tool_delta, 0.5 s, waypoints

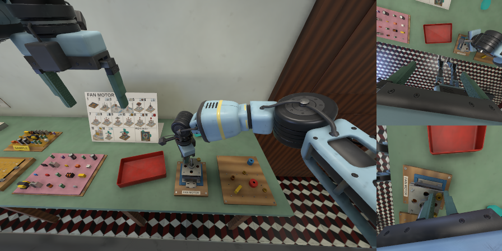R -16 498 329, 0 100 0, -40 0 92, 23. L -201 144 238, 0 100 0, 100 0 -3, 110. Base. Head 2 42. Camera 607, 0 67 74, 100 0 0

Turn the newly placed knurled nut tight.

R499500500501500372500 L500500500 B500500500
